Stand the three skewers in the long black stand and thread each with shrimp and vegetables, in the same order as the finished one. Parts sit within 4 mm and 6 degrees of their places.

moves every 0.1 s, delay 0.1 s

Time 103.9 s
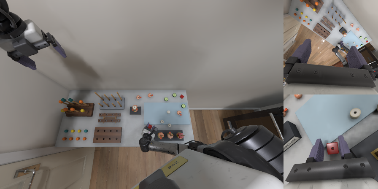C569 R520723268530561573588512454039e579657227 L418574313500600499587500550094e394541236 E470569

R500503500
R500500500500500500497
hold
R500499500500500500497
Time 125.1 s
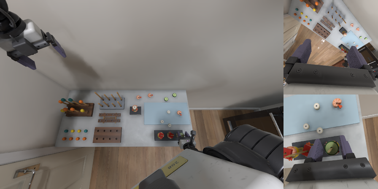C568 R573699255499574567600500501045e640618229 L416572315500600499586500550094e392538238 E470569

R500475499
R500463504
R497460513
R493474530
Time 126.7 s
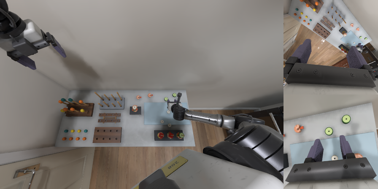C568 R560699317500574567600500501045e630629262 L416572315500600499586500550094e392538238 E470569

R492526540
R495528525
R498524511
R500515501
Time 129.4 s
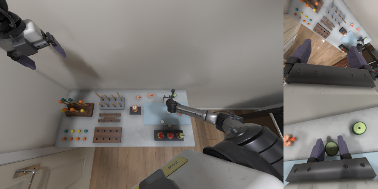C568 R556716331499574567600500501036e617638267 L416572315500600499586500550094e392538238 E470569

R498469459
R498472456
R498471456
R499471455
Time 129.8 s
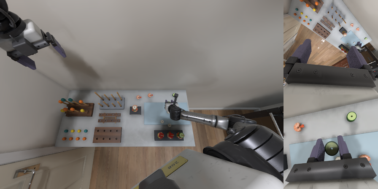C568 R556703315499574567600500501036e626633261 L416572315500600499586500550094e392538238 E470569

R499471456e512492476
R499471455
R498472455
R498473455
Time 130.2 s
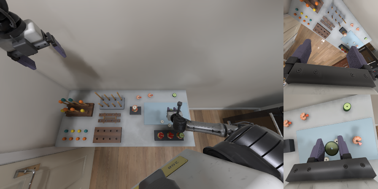C569 R557694296499574567600500501036e633631249 L418574313500600499587500550094e394540236 E470569

R498475454
R499479452
R498484450
R498490449
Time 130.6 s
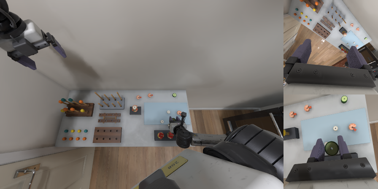C569 R557682274499574567600500501036e636628238 L418574313500600499587500550094e394541236 E470569

R498496452
R499504465
R499511480
R500509492
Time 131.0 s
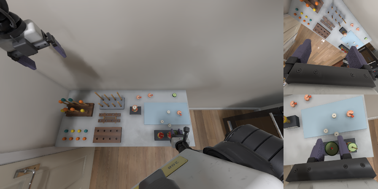C569 R556680255500574567600500501036e636627225 L418574313500600499587500550094e394541236 E470569

hold
hold
hold
R499506500
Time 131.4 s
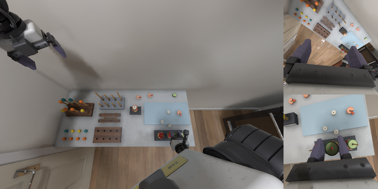C569 R556682253500574567600500500036e635627224 L418574313500600499587500550094e394541236 E470569

R499513500
R500517500
R500519500
R500525499
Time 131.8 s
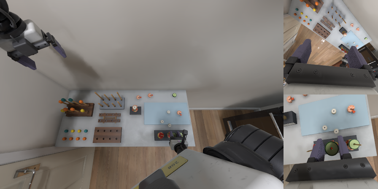C569 R556686253500574567600500500036e634628224 L418574313500600499587500550094e394541236 E470569

R500531499
R500529500
R500522500500500500509
R500512500
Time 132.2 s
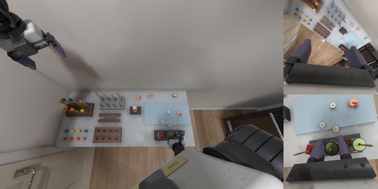C569 R556698253500574567600500501036e631631224 L418574313500600499587500550094e394541236 E470569

hold
hold
hold
hold
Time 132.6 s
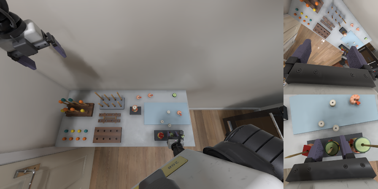C569 R556701253500574567600500500045e630632224 L418574313500600499587500550094e394541236 E470569

R500488499
R500475499
R502463503
R504459511
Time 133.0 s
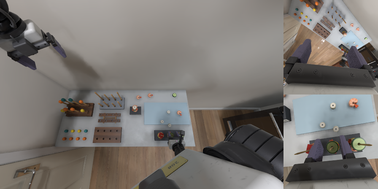C569 R556694253500574567600500500045e632631223 L418574313500600499587500550094e394541236 E470569

R508473529
R511493545
R513507553
R514512552
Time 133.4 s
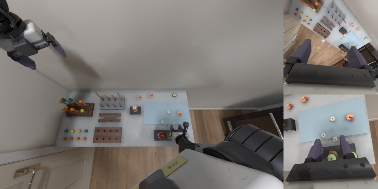C569 R560686266499574567600500501045e637627231 L418574313500600499587500550094e394541236 E470569

R514514552
R513514552
R513514552
R513514551
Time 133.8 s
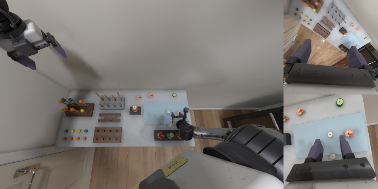C569 R565692288500574567600500500045e640624246 L418574313500600499587500550094e394541236 E470569

R514514552
R514514552
R514514552
R513514552
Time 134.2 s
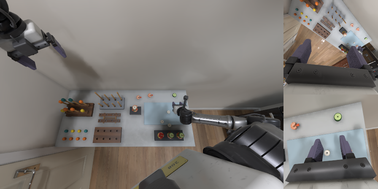C569 R571698311500574567600500500045e639622258 L418574313500600499587500550094e394541236 E470569

R513514551
R513515550
R512520546
R510525540
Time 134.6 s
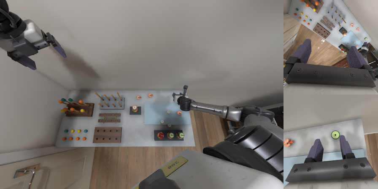C569 R576703330500574567600500500045e636623268 L418574313500600499587500550094e394541236 E470569

R506527524
R503523510
R501514502
R500505500
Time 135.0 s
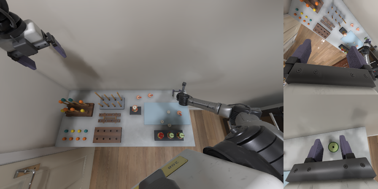C569 R579715342499574567600500500045e629628271 L418574313500600499587500550094e394541236 E470569

hold
hold
R500508499
R500516500
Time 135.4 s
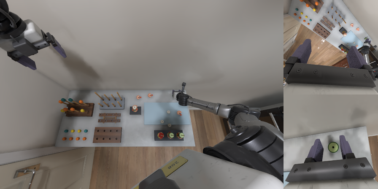C569 R579715342499574567600500500045e628629271 L418574313500600499587500550094e394541236 E470569

R499520499
R500519500500500500497
R501517500
R500514500
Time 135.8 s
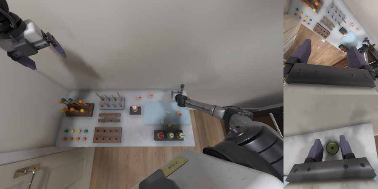C569 R579723342499574567600500501045e624634270 L418574313500600499587500550094e394541236 E470569

R500508499
R500503499499500500497
hold
R500499501500500500497
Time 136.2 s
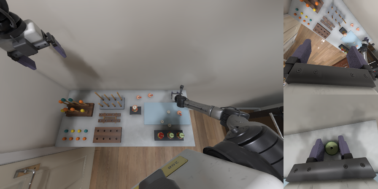C569 R579727342499574567600500501039e621636269 L418574313500600499587500550094e394541236 E470569

hold
R500500500500500500497
hold
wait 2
R499489499
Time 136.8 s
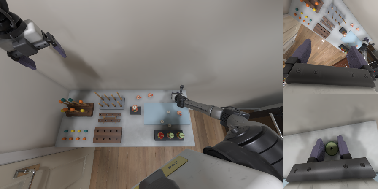C569 R579727342499574567600500501036e621636269 L418574313500600499587500550094e394541236 E470569

R498478495
R493471484
R486470471
R481474460
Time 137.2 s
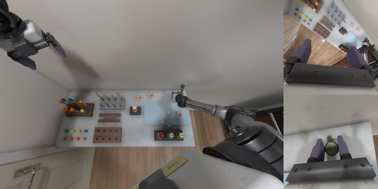C569 R579720340500574567600500501035e627631269 L418574313500600499587500550094e394541236 E470569

R479477456
R478480454
R478481454e504504477
R478481454
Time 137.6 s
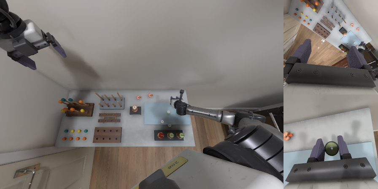C569 R569708321499574567600500501035e632629263 L418574313500600499587500550094e394541236 E470569

R477481454
R478480454
R478480453
R478481454
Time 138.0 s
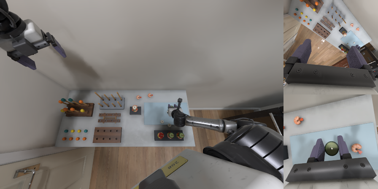C569 R560700302499574567600500501035e633631253 L418574313500600499587500550094e394540236 E470569

R478481455
R478480454
R478480454
R478481455
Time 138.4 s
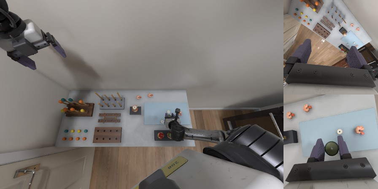C569 R551691282499574567600500501035e630635242 L418574313500600499587500550094e394540236 E470569

R478481455
R479481455
R480483458
R485493469
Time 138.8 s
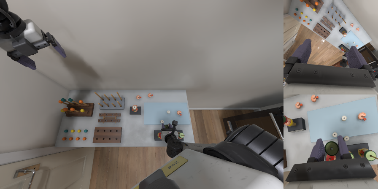C569 R542683262499574567600500501035e623639228 L418574313500600499587500550094e394540236 E470569

R490502481
R496505491
hold
hold
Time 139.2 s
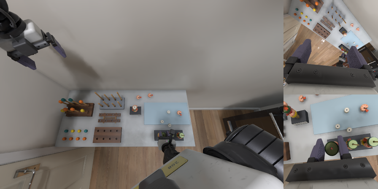C569 R537682253500574567600500501035e619641220 L418574313500600499587500550094e394540236 E470569

hold
R500506500
R500512500
R500516500
